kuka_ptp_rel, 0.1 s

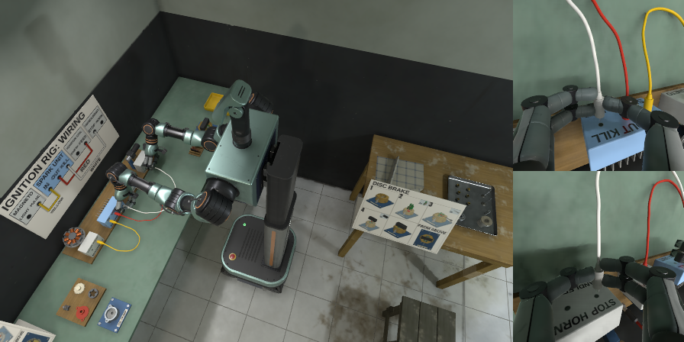R joints 37 -10 60 22 -94 -87, 604 -32 55, 0 50 -87, -9 86 50, 5, tips 0 -12 129, 12 9 130, -12 10 130. L joints 39 -11 61 -27 -102 -94, 604 213 54, -1 31 -95, 10 95 31, 5, tips 0 13 129, 12 -9 130, -12 -10 130. Torso joints 781. Base. Camera -215 600 1433, 18 -49 -85, -95 -32 -1

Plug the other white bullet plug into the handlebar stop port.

R: PTP_REL {A1 0.17, A2 -0.05, A3 -0.62, A4 -0.04, A5 0.44, A6 -0.12}
R: GRIP(0.0)
L: PTP_REL {A1 0.15, A2 0.11, A3 -0.56, A4 0.12, A5 0.26, A6 0.11}
L: GRIP(0.0)
